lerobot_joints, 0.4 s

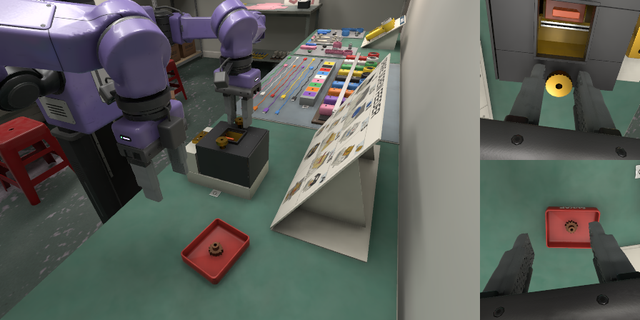R joints 148 51 36 110 -32 -92 67, 465 -270 963, 0 0 -100, 0 100 0, 60. L joints 89 20 101 95 -46 -126 -154, 464 7 932, 0 0 -100, -100 8 0, 33. Torso joints 662. Base. Camera 729 -513 1244, -37 71 -60, 90 43 -5
{"right_j1.pos": 148.0, "right_j2.pos": 50.8, "right_j3.pos": 36.2, "right_j4.pos": 110.3, "right_j5.pos": -32.3, "right_j6.pos": -92.2, "right_j7.pos": 67.0, "right_grip.pos": 64, "left_j1.pos": 88.9, "left_j2.pos": 19.7, "left_j3.pos": 101.3, "left_j4.pos": 95.3, "left_j5.pos": -45.5, "left_j6.pos": -126.3, "left_j7.pos": -154.3, "left_grip.pos": 35, "t1.pos": 661.8, "forward.pos": 0.0, "left.pos": 0.0, "turn_left.pos": 0.0}

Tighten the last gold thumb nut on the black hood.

{"right_j1.pos": 148.0, "right_j2.pos": 50.8, "right_j3.pos": 36.2, "right_j4.pos": 110.3, "right_j5.pos": -32.2, "right_j6.pos": -92.2, "right_j7.pos": 67.0, "right_grip.pos": 64, "left_j1.pos": 100.8, "left_j2.pos": 20.5, "left_j3.pos": 88.4, "left_j4.pos": 94.9, "left_j5.pos": -43.1, "left_j6.pos": -111.9, "left_j7.pos": -99.3, "left_grip.pos": 35, "t1.pos": 661.5, "forward.pos": 0.0, "left.pos": 0.0, "turn_left.pos": 0.0}
